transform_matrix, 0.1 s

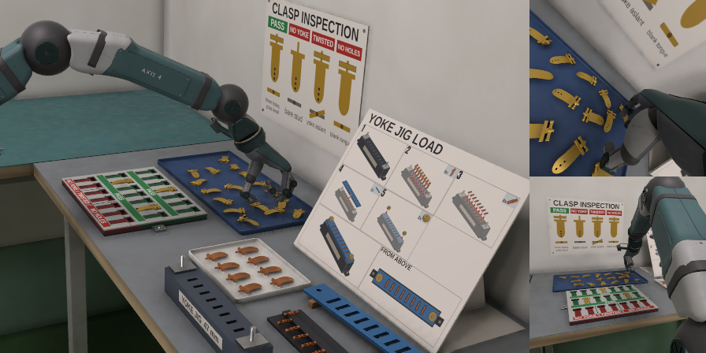R 169 -698 33, -12 7 -99, 28 -96 -10, 33, tips 16 13 111, 16 79 110, 6 43 74. Base. Camera -1359 -509 672, 93 -11 -35, -10 -99 6
matrix: 0.953 0.278 -0.117 0.169 0.287 -0.955 0.073 -0.698 -0.091 -0.103 -0.990 0.033; gripper: 0.033; thumb: 0.016 0.013 0.111; index: 0.016 0.079 0.110; middle: 0.006 0.043 0.074
base: 0.000 0.000 0.000

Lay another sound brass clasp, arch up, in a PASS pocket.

matrix: 0.912 0.373 -0.171 0.173 0.373 -0.927 -0.032 -0.713 -0.170 -0.035 -0.985 0.021; thumb: 0.015 0.013 0.111; index: 0.015 0.079 0.109; middle: 0.006 0.043 0.075
